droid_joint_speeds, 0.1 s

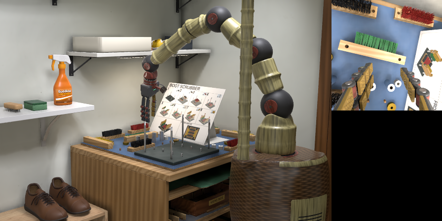R joints -31 23 21 81 -19 45 8, 665 300 142, 30 -10 -95, 53 -81 25, 56. Torso joints 199. Base. Camera -1406 1107 541, 91 -39 -17, -40 -92 1

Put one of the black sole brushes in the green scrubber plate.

[-0.22, 0.50, -0.10, -0.45, -0.53, 0.13, -0.53, 0.61, 0.000, 0.000, 0.000, 0.00]
